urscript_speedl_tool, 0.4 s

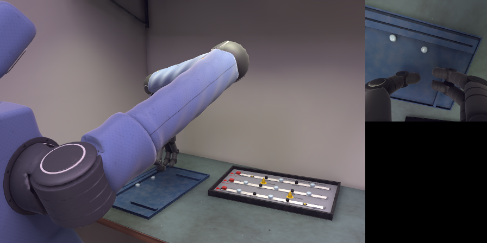R -89 577 1412, 1 100 -1, 40 0 92, 23, tips 0 -24 159, 15 22 160, -15 22 160. Base. Camera 635, -1 26 97, 100 3 0

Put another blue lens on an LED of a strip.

speedl(in_tool([0.111, -0.021, 0.063, -0.01, 0.01, 0.14]), a=5)
rq_move(216)
set_thumb([0.000, 0.000, 0.000])
set_index([0.000, 0.000, 0.000])
set_middle([0.000, 0.000, 0.000])
set_base([0.000, 0.000, 0.000])
